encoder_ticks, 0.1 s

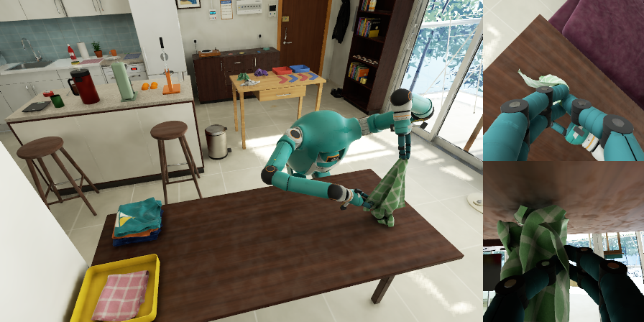R joints 99 66 -62 101 130 -43 -142, 537 4 93, 0 88 -48, -100 0 0, 0, tips 0 -5 146, 12 5 148, -12 5 147. L joints 155 53 -73 82 -83 103 12, 558 67 364, 47 0 -88, 55 -79 29, 0, tips 0 6 146, 12 -2 147, -12 -3 147. Torso joints 314. Base. Camera 1253 -731 959, -81 14 -58, 20 98 -5
3171,2798,1339,3200,3525,1562,428,0,0,-5,146,12,5,148,-12,5,147,3810,2649,1216,2985,1098,3223,2186,0,0,6,146,12,-2,147,-12,-3,147,314,0,0,2048

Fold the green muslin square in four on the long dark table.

3194,2817,1328,3211,3504,1554,452,0,0,11,139,12,-10,141,-12,-6,142,3807,2654,1220,2982,1105,3223,2197,0,0,-9,138,12,9,141,-12,9,142,314,0,0,2048
